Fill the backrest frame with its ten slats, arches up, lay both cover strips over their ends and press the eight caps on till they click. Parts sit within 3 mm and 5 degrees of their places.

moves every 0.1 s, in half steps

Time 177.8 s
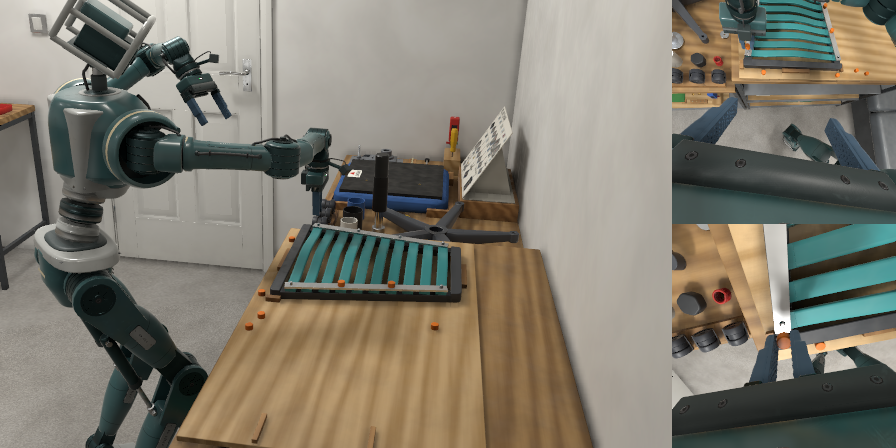C522 R492688728500600499485499401017e472625656 L424620725553579471460494409110e362595805

R506506499
R508514499
R508524499
R504528501
R502530501
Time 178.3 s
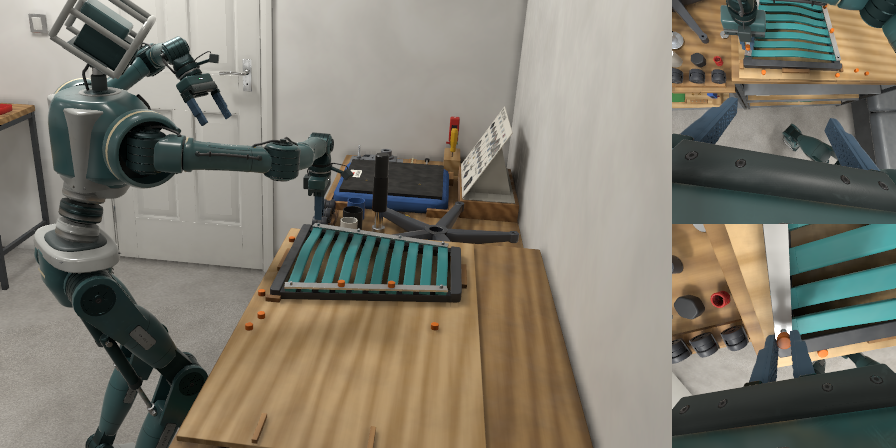C522 R494692728500600499485499401017e472627657 L424620725553579471460494409110e362595805

R500528500
R501520498
R500514500500500500510
R500514500500500500506
R500506500500500500500
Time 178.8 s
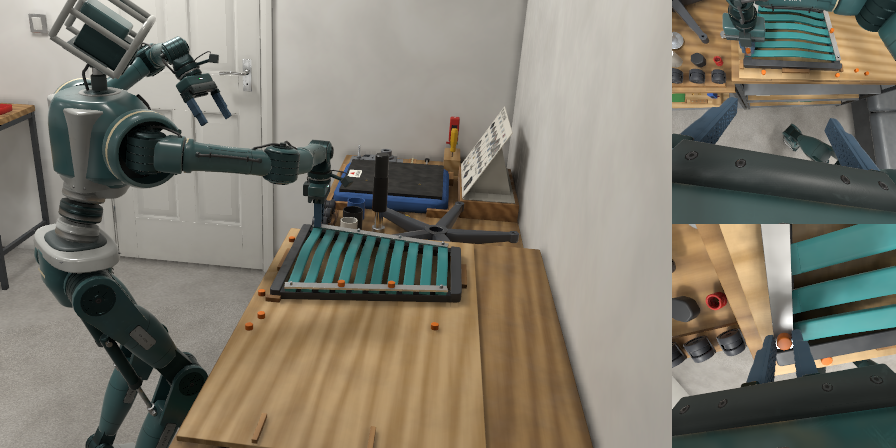C522 R494697728500600499485499401023e472629657 L424620725553579471460494409110e362595805

hold
R500496500
R502486501
R500478500
R498480499
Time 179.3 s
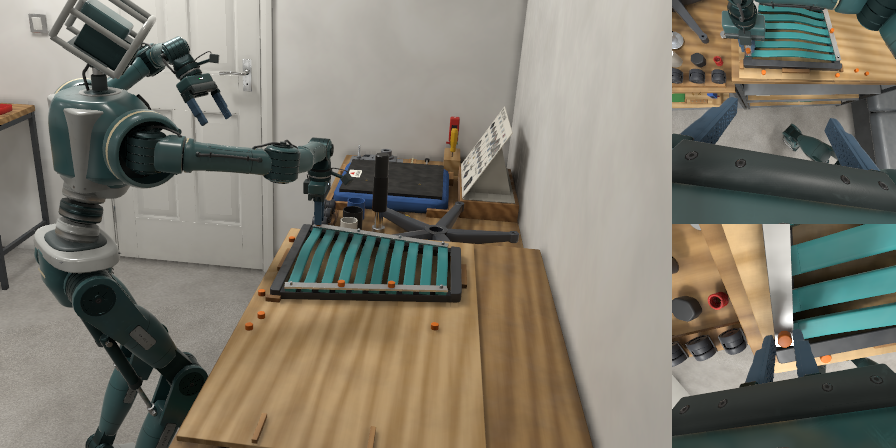C522 R494694728500600499485499401023e472628657 L424620725553579471460494409110e362595805

hold
hold
R499500502500500500477
hold
hold
